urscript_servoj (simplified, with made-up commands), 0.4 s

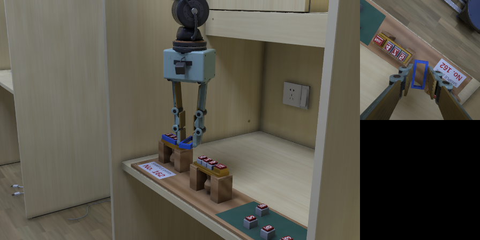R joints 22 44 106 1 29 -52, 734 -287 896, 1 0 -100, -48 87 0, 34. Torso joints 160. Camera 81 -1208 1258, 54 80 -27, 83 -56 0
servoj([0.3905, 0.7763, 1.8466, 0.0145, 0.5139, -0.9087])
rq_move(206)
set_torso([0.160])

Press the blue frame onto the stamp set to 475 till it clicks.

servoj([0.4484, 0.7864, 1.7830, -0.0062, 0.5714, -1.5741])
rq_move(226)
